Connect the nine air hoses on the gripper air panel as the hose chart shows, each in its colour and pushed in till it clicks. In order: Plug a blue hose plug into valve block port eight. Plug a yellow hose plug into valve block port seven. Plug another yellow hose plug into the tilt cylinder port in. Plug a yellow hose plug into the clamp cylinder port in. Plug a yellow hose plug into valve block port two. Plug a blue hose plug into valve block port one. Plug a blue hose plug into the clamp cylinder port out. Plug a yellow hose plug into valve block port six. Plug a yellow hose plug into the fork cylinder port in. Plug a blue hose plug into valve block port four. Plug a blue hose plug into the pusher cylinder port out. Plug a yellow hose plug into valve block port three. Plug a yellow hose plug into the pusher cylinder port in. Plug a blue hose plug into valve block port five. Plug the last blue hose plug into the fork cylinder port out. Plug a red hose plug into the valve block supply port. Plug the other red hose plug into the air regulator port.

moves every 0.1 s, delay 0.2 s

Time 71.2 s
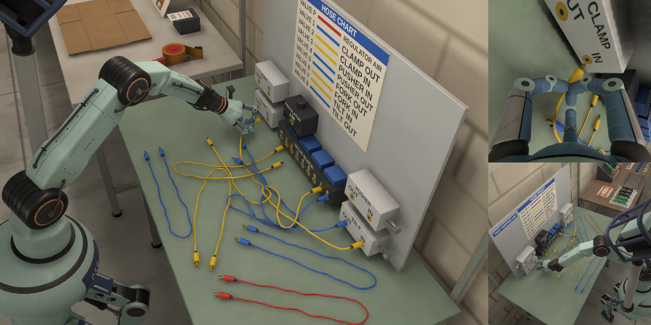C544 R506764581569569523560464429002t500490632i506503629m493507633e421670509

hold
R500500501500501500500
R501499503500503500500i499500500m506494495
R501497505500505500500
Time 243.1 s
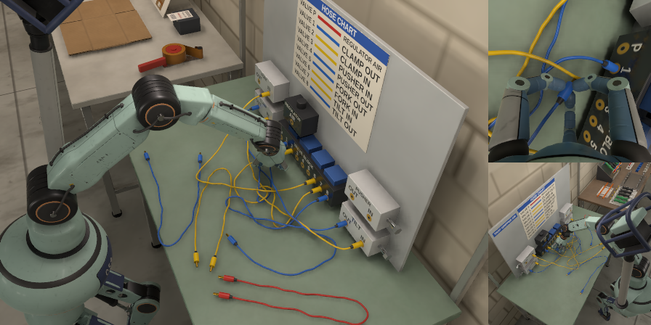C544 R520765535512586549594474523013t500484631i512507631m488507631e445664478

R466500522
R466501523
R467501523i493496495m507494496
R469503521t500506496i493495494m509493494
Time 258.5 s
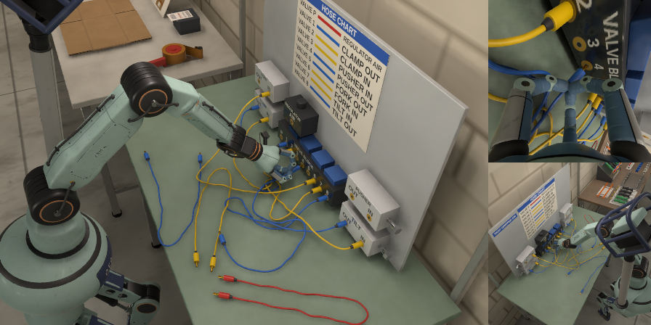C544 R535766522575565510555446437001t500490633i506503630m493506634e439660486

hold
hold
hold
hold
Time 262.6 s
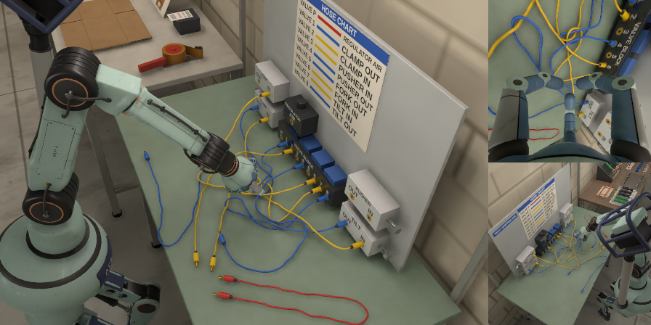C544 R503743483541584534587452513022t500481633i517510632m484510632e410634459

R480516466502476509500
R481519468504477510500
R482523470506478510500
R483528473507481510500
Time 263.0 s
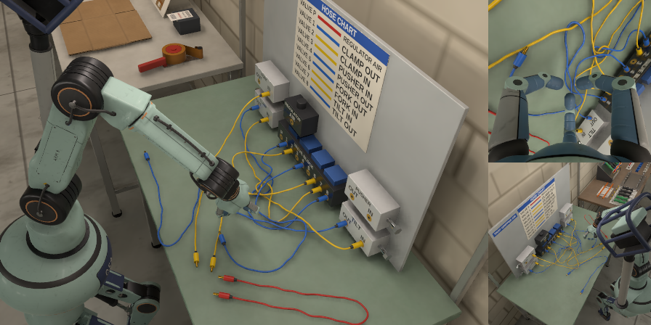C544 R493748468517588544581462545022t500481633i517510632m484510632e417638453

R486530480507487509500
R489528488506492508500
R493523495503497506500
R496517500501499504500
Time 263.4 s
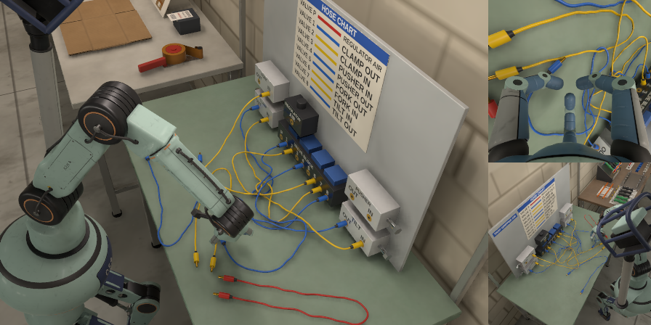C544 R485759457492584554571467562022t500481633i517510632m484510632e430647445

R498512502501500503500
R500507502
hold
hold
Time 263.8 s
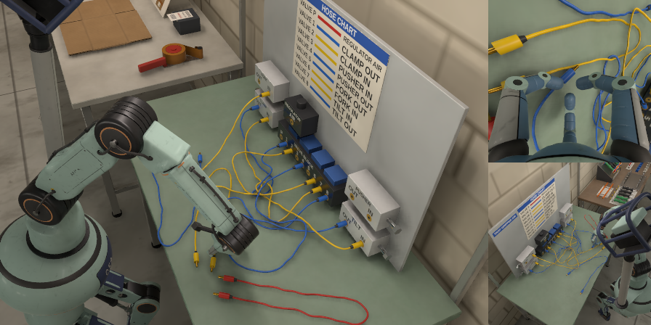C544 R483767456484581557571470563022t500481633i517510632m484510632e437653442

R499500500
hold
R500500499500499500500
R499500497
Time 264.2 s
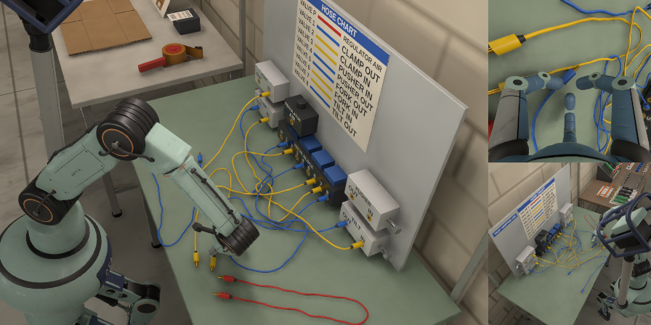C544 R483767457484581557572470563022t500481633i517510632m484510632e437654442

R497500496499498501500
R497501498
R499504502
R500505503
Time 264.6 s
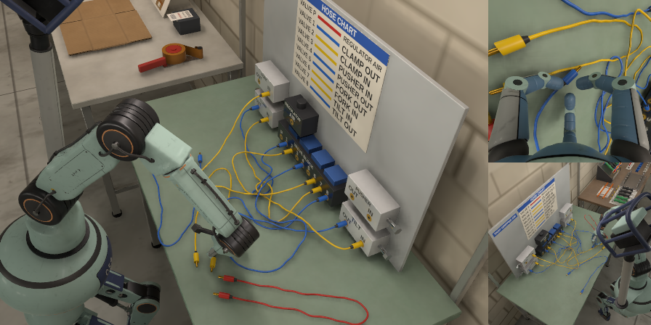C544 R482767456482581556571471564022t500481633i517510632m484510632e437654442

R499505502
R499505501
R500506501
R500506500
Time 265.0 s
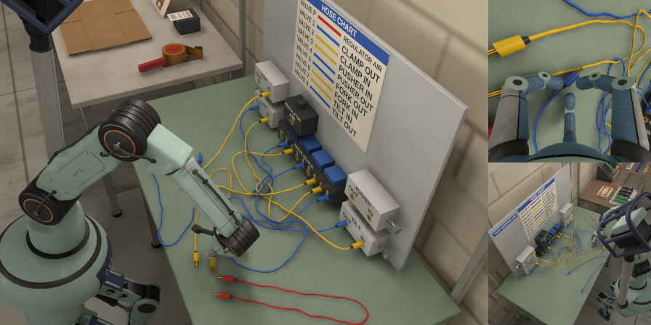C544 R482769456482581556570471565022t500481633i517510632m484510632e438655442

R500506500
R500506500
R500499500
hold
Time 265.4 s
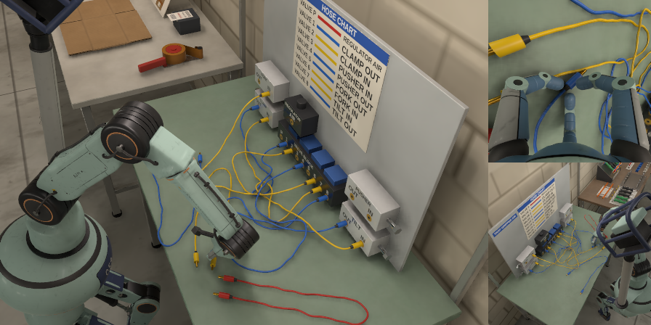C544 R482771457482581556570471565022t500482632i517510632m484510632e439656442

Rt500498501
hold
hold
hold
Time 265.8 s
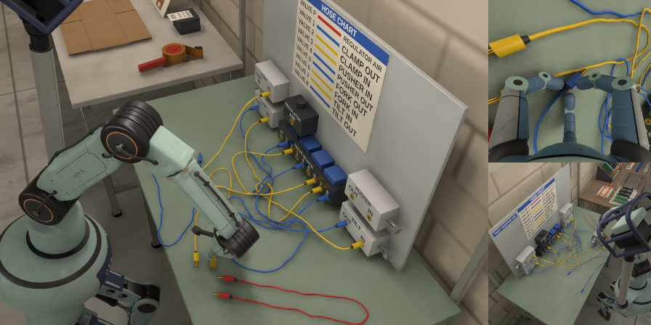C544 R482771457482581555570472565022t500481632i517510632m484510632e439655442

R500501500t500505500i496498500m504497500
R500502500
R500502500t500505500i496498500
Rt500504500i496497500m504497500
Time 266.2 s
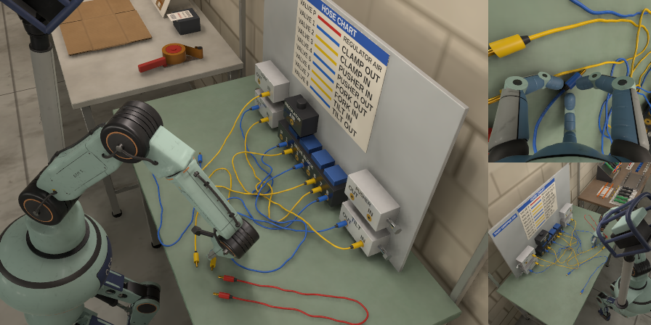C544 R482771457482581555570471565021t500481633i516510632m484510632e439656442

Rt500504500i496497500m504498500
Rt500504500i496497500m504498500
Rt500504500i496498500m504498500
R500501500t500505500i496498500m504498500
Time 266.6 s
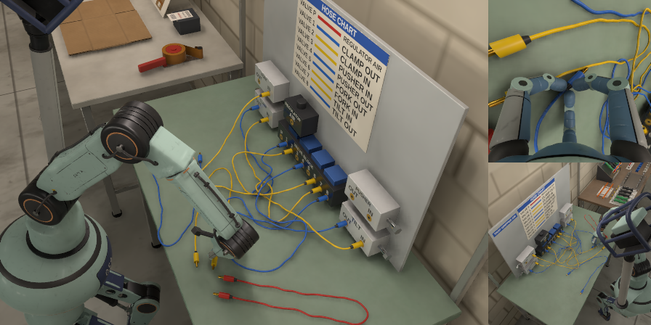C544 R482771456482581555570472565010t500487633i511506633m489506633e439656442

Rt500505500i496498500m504497500
Rt500505500i496497500m504497500
Rt500505500i495497500m505497500
Rt500506499i494497499m503498499
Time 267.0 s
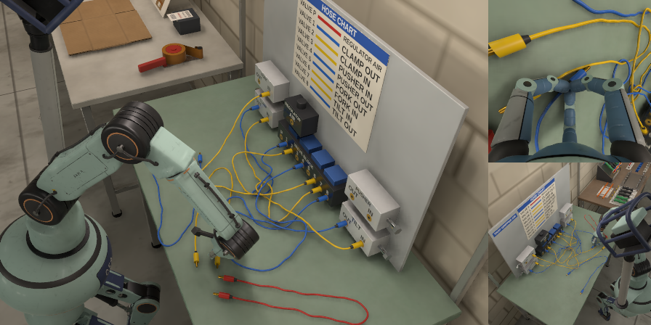C544 R482772456482581556570471565000t500492633i507504633m493504633e439656442

Rt500503498i493496498m501499498
Rt500504497i495497496m505497496
Rt500506495i492495493m508495494
Rt500507495i492495493m510495494
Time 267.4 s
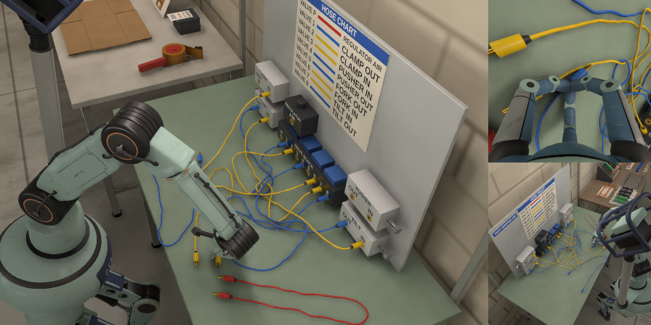C544 R482771456482581556570471565000t500494635i506504635m493504635e439656442

Rt500508495i491494493m510494493
hold
Rt500503496i496497494m506497494
Rt500494498i504502497m497502497
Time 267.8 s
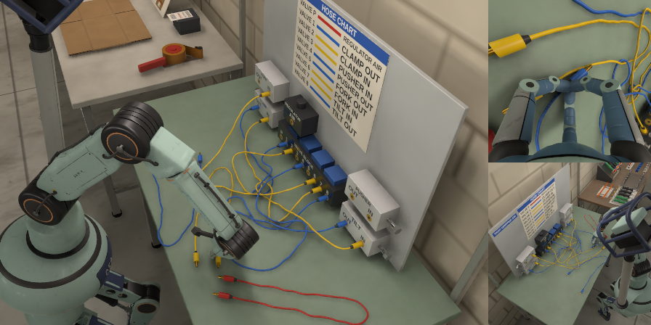C544 R482772456482581556570471565000t500494634i506504635m493504635e439656442

Rt500487500i510505498m491505498
Rt500487500i510505499
Rt500489500
Rt500492499
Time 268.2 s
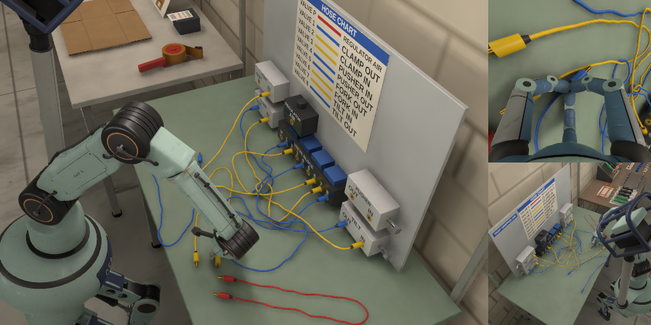C544 R482772457482581556570471565001t500492632i507505633m492505632e439656442

Rt500494500m498501500
hold
hold
Rt500498502
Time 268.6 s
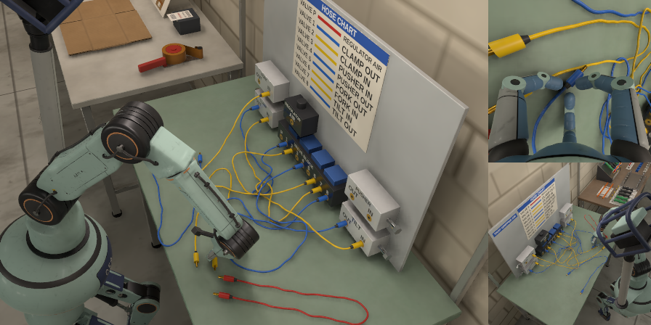C544 R482771457482581555570471565022t500479631i516509633m484509632e439656442

R500500500
R500499500t500499502
R500498500
R500496500t500500501
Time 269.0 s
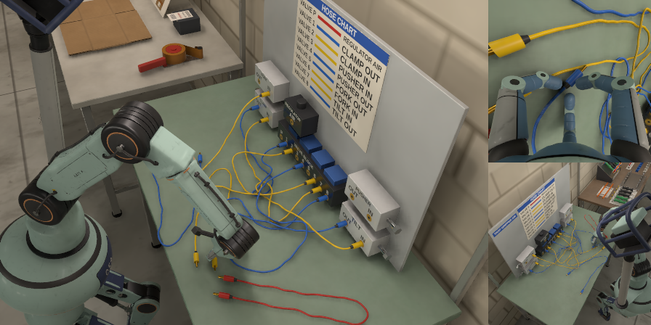C544 R482771457482581555570472565024t500479632i516509633m483510632e439656442

R500492500t500501501
R500488500500499499500t500495500i506504500m494503500
R500486500499493497500
R500486502498486495500t500496499m495503500
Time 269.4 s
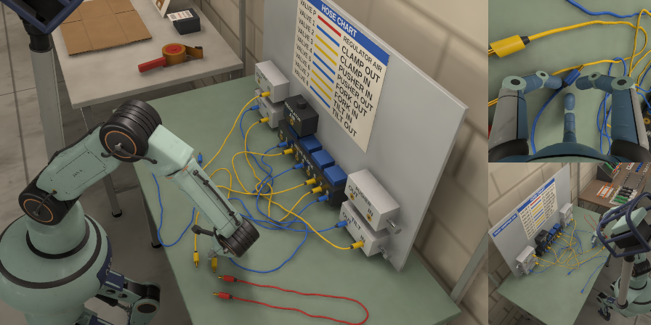C544 R482769457482581555570471565024t500478633i516509633m483510632e438655442

R501489503496480493500
R502492503495476491500
R502494503495474490500
R501496503495473491500
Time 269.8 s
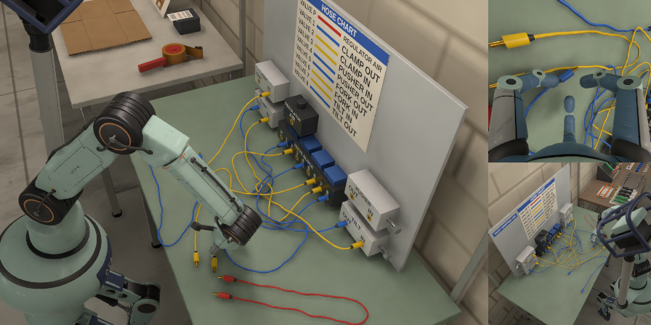C544 R482764457478584549555469578036t500474633i522513633m478512632e435651445

R501496503495473491500
R501497503495474490500
R500498503495474490500
R500498503495473490500
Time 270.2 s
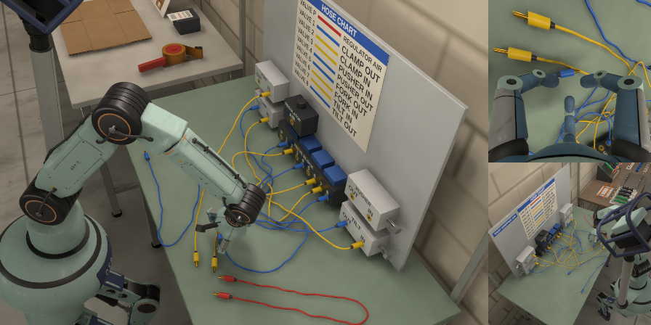C544 R482762458474591533516470594036t500474633i522513633m478513632e433649450

R500499503495474490500
R500500503494474490500
R500501503494474490500
R500501503495475491500
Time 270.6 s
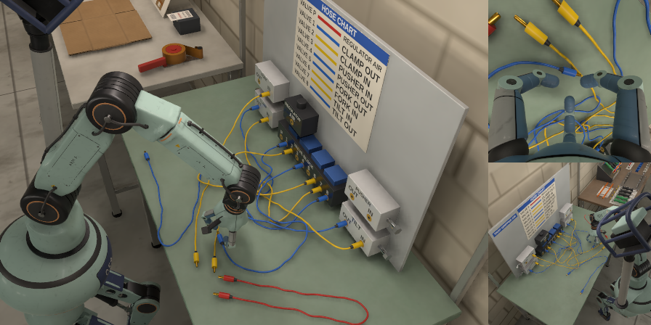C544 R483761459479596516474478594036t500474633i522513633m478513632e429645455

R500503503496477492500
R500504503496481493500
R500505502497486494500
R499506501498490496500
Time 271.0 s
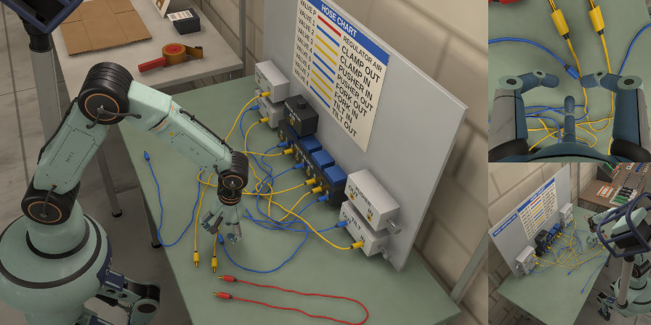C544 R483762459489599503439491578036t500474633i522513633m478513632e425642458

R500507500499494498500
R500507500
hold
hold
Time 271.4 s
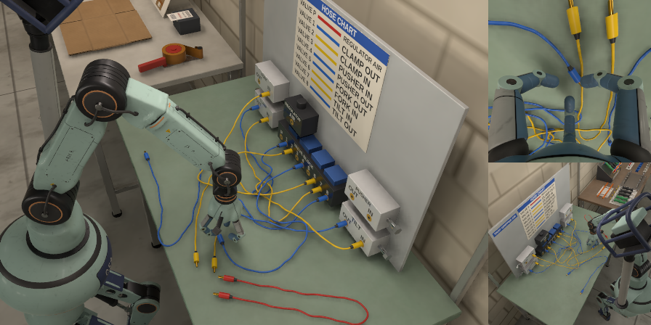C544 R483765460495600498426498567036t500474633i522513633m478513632e424642459

hold
R499501501
R498503501
R497504502500499500500
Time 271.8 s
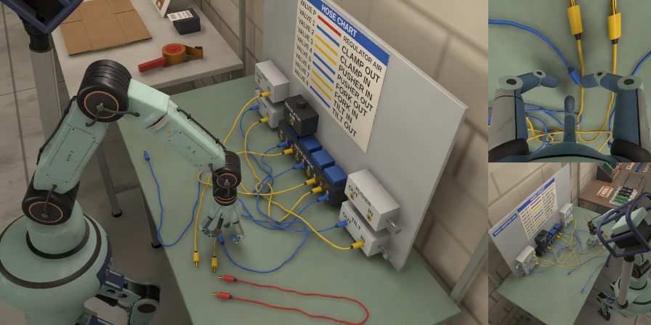C544 R483766460495600498426498567036t500474633i522513633m478513632e424642459

R497505501
R498505500
R499505500
R499505500
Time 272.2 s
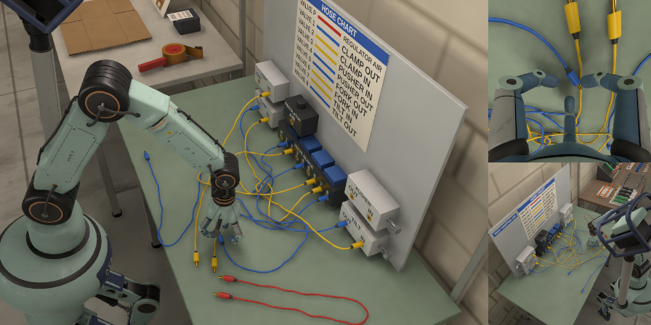C544 R482768460495600498426498567036t500474633i522513633m478513632e425642459

R498505499
R498505499
R498505499
R499505500
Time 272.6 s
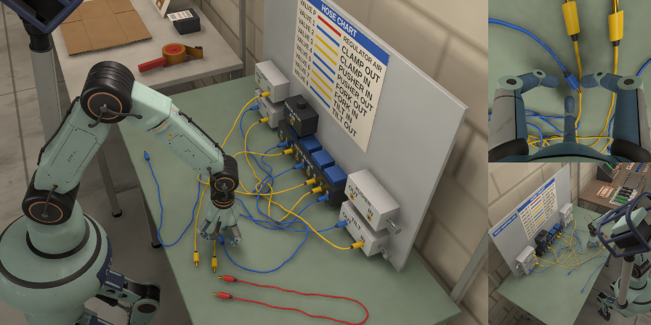C544 R481770460495600498426498567036t500474633i522513633m478513632e426643459

R500506500
R500506500
R500506500
R500506500
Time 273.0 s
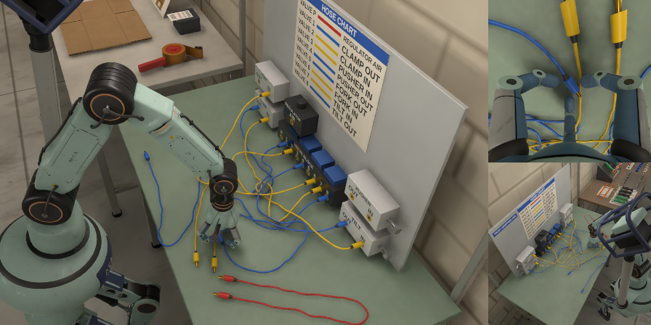C544 R481772460495600498426498567036t500474633i522513633m478513632e427644459

R500505500
R500500500
hold
hold
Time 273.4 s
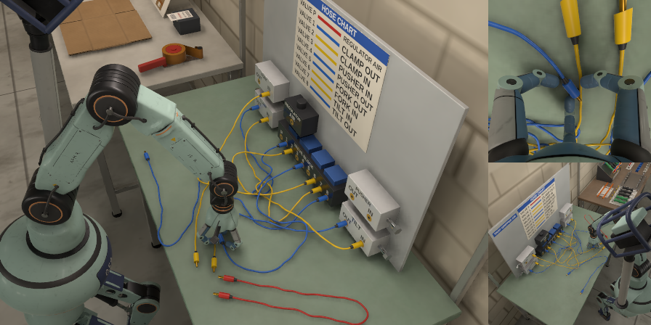C544 R481774460495600498426498567036t500474633i522513631m478513632e428645459

hold
hold
hold
Rt500502500i500499501m501500500
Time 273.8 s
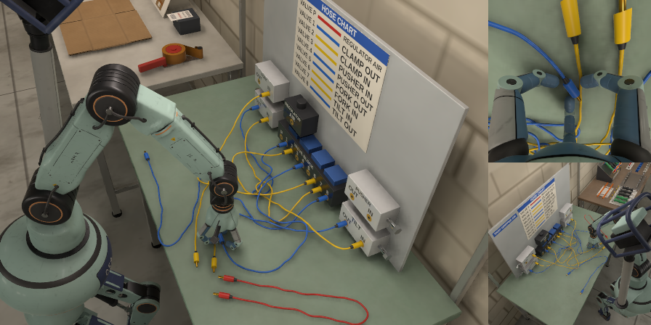C544 R481774460495600498426498567036t500474633i522513632m478513632e428645459

R500501500t500506500i496497501m504498500
R500502500
Rm504497500
R501502500t500503500i496498500m504497500
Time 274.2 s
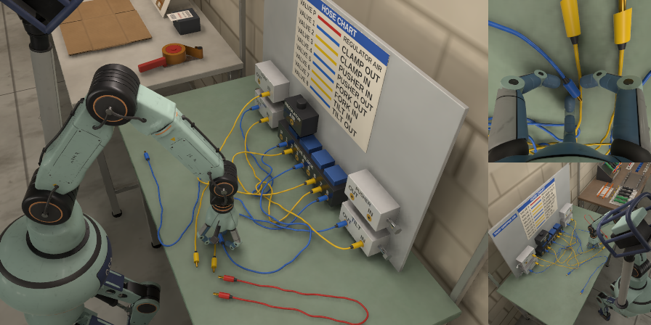C544 R481774460495600498426498567034t500476633i522513632m479513632e428645459

Ri496498500m504497500
Rt500503500m504498500
Rt500503500i501501501m501500500
Rt500504500
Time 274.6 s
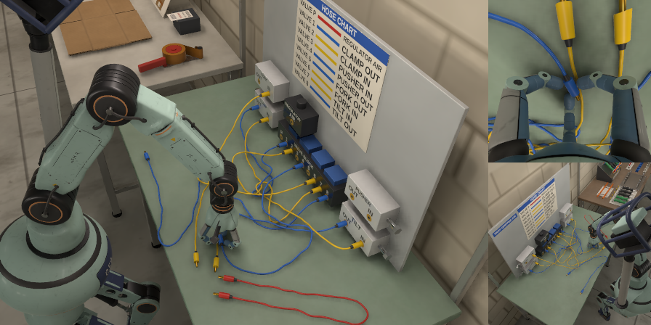C544 R481774460495600498426498567023t500481633i517510632m483509633e428645459

Rt500504500m499501500
Rt500504500
Rt500500499i500500501m502499499
Rt500501498i497498499m505497497
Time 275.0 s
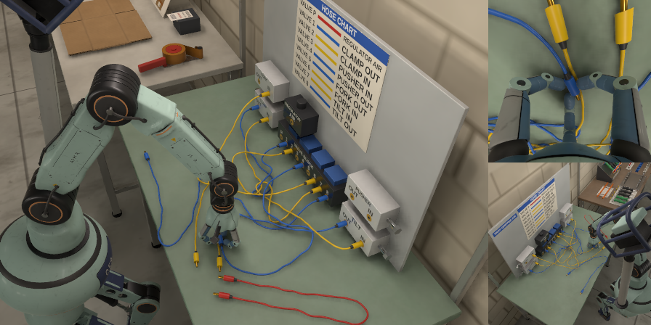C544 R481774460495600498426498567020t500485633i518510631m484509633e428645459

Rt500501498i496498499
Rm504498498
hold
hold
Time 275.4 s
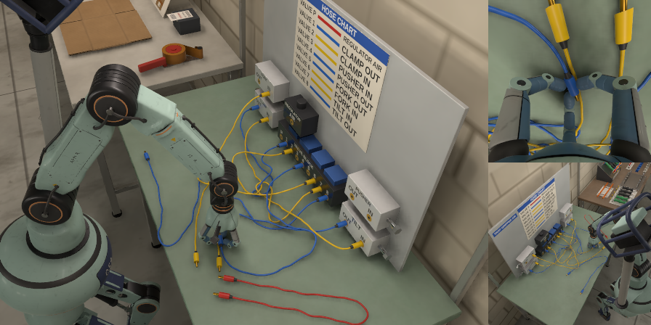C544 R481774460495600498426498567017t500486631i517509631m486507631e428645459

hold
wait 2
Rt500503499i495497498m505498498
R501498500t500506497i491495495m509496495
R503488501t500506496i490495494m509495494
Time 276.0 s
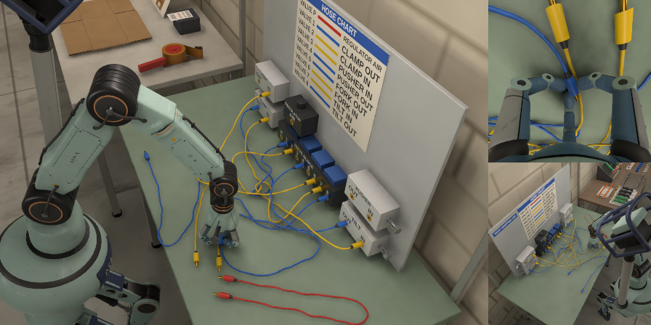C544 R481774460495600498426498567016t500486631i517509631m487507631e428645459

R507479502t500506497m509496495
R511481504
R516488506i490495495
R520495507
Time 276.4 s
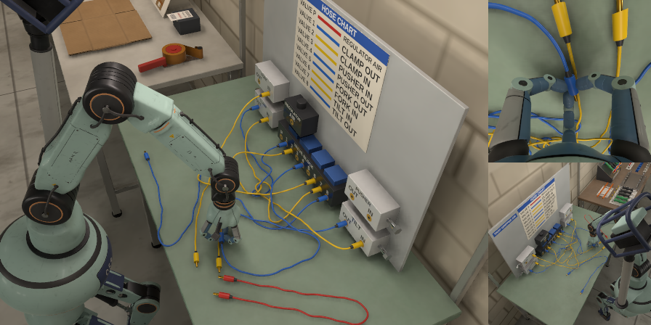C544 R482769460495600498426498567013t500488630i516509631m488505630e426643459

R521500506
R519504506
R518508506
R514516504
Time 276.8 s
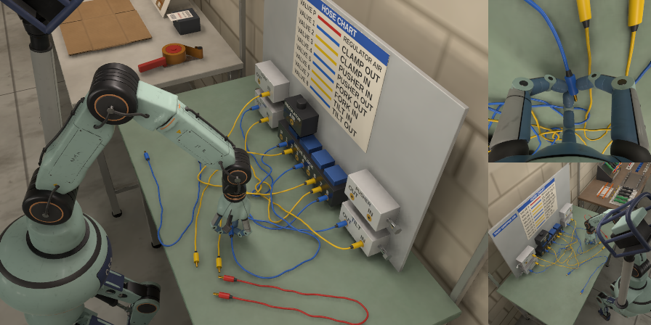C544 R490766463495600498426498567012t500489631i516509631m489504630e429645460

R509522503t500503498i492496496m506498497
R504516502t500501499i497498499m502499499
Rt500499500i501500500m499501500
Rt500497500i503501500m498502500
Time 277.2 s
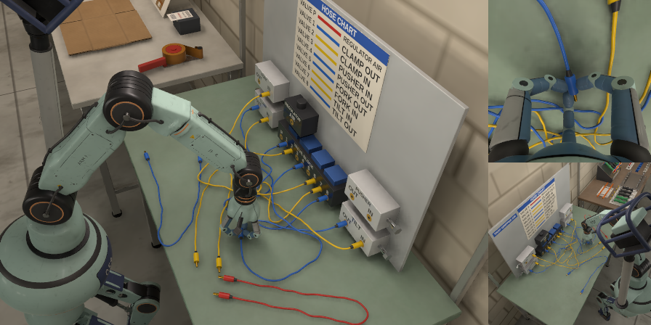C544 R496773465495600498426497567012t500489631i516509631m488504631e436651461

Rt500495500i504502500m496503500
Rt500487501i508505500m491507501
Rt500489501m492506501
Rt500493501i502502500m495505501
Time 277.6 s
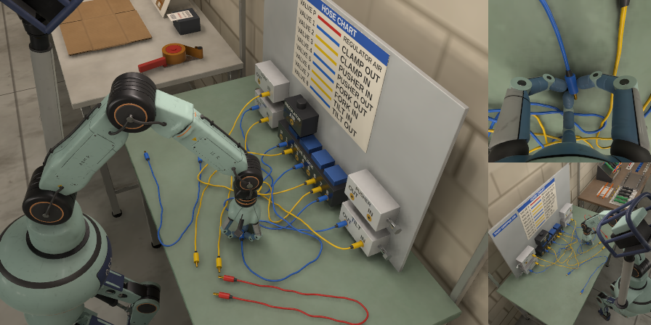C544 R496774465495600498426498567018t500486631i519510632m486506631e437651462

Ri497499501
hold
hold
Ri499499500
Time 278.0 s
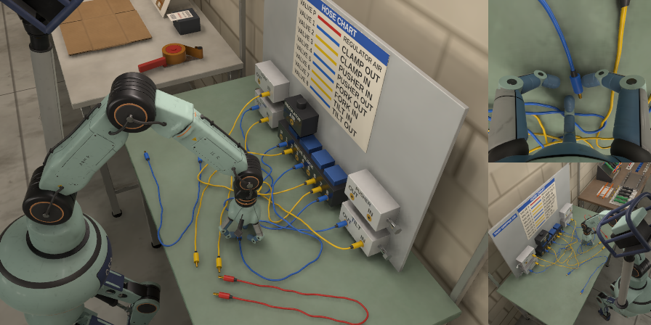C544 R496774465495600498426498567034t500476632i524513632m479512632e436651462

hold
hold
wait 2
R500499500
R500496500
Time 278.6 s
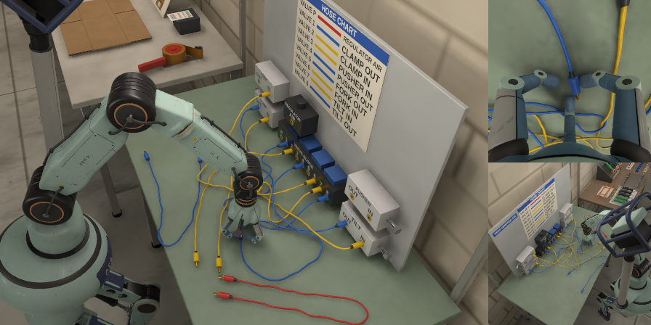C544 R496774465495600498426498567032t500476632i521512633m479512632e436651462

R500490500
R500485499t500505501i495498500m504498501
R500476498501503501500
R500469497502508503500t500504500
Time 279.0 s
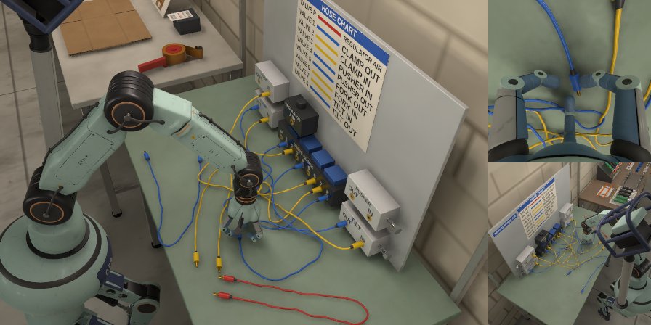C544 R496772465495600498426498567032t500476632i521512633m479512632e435650462

R500471496503516505500t500501498i497498498m503498498
R500476494505523507500t500499499i499499499m501499499
R500482493506526508500t500502498i496497497m504497497
R501487493506527509500t500505498i493496496m507496496
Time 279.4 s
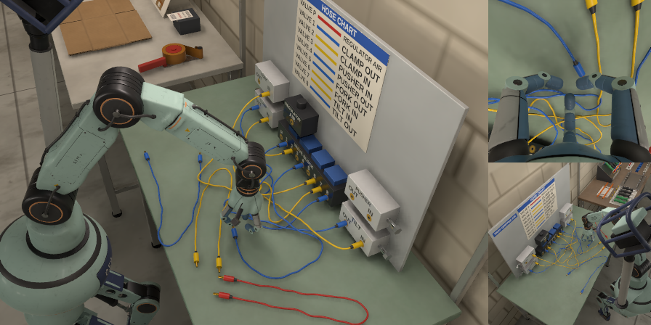C544 R496759464491600503438492578022t500480632i516510632m484510632e431647460

R500491494506526509500t500507496i490494494m510494494
R500492495506527508500t500499502i503502502m497502502
R500494495506527508500
R499496494506527509500
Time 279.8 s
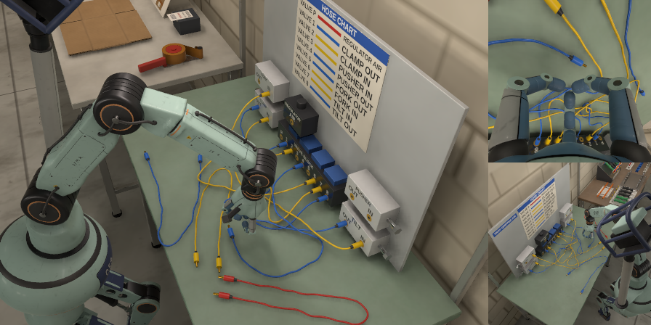C544 R496753462482597518476478594008t500485629i509505628m491505628e432648456

R499498494506526508500
R499499495506526508500
R498500495506527508500
R499501496506527508500
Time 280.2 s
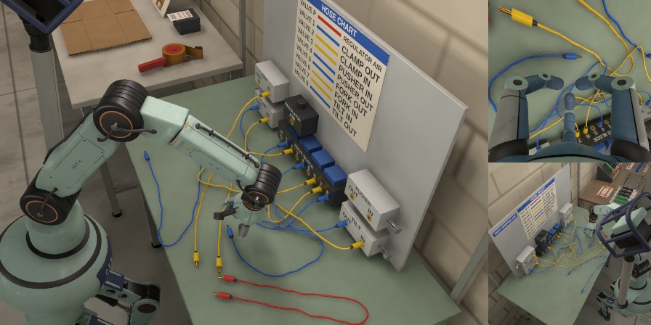C544 R496751460481592534518469593022t500481633i516509632m484509632e434649452

R499503496506527508500
R499506496505526508500
R498510497506527508500
R498514499506525508500
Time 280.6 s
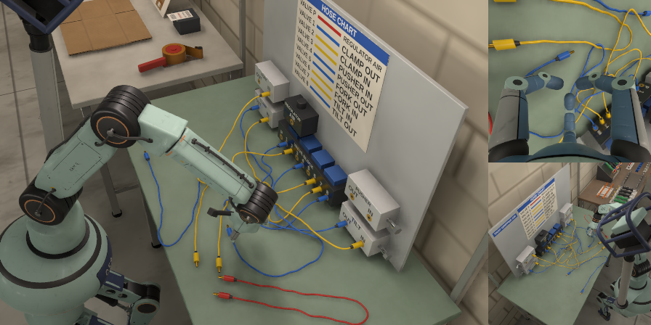C544 R495752458487587548557467575022t500481633i516510632m483510632e434650447

R498519501505521506500
R498524503503517505500
R499523504501509503500
R500519504501503501500
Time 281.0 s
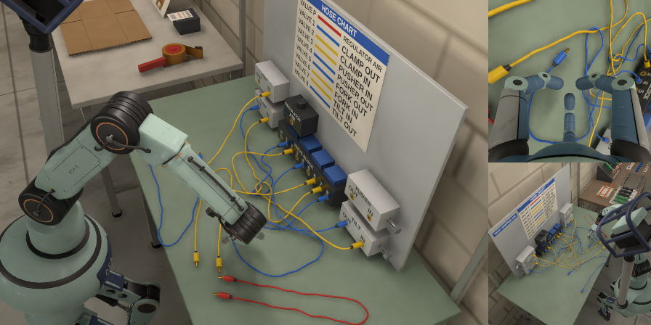C544 R495758458496582557581469550022t500481633i516510632m483510632e434651444

R499514503
R499508503
R500503502
hold
